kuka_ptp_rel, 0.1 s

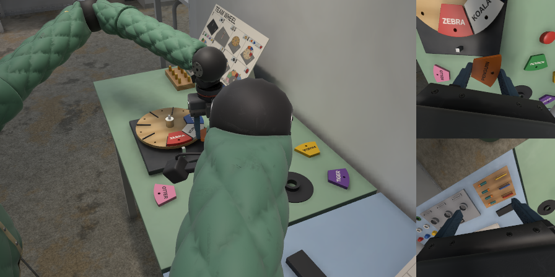R joints 119 59 -91 119 -65 103 -110, 598 -267 287, 0 0 -100, 11 99 0, 110. L joints 113 53 -106 116 103 -86 -33, 689 235 109, 0 -1 -100, 100 -7 0, 56. Torso joints 489. Base. Camera 474 -559 706, 20 77 -60, 97 -26 -1

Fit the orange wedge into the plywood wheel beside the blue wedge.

R: PTP_REL {A1 0.03, A2 -0.02, A3 0.02, A4 -0.05, A5 0.04, A6 0.04, A7 -0.01}
L: PTP_REL {A1 0.85, A2 2.53, A3 -0.87, A4 0.01, A5 -0.23, A6 -0.69, A7 5.03}
L: GRIP(46.9)
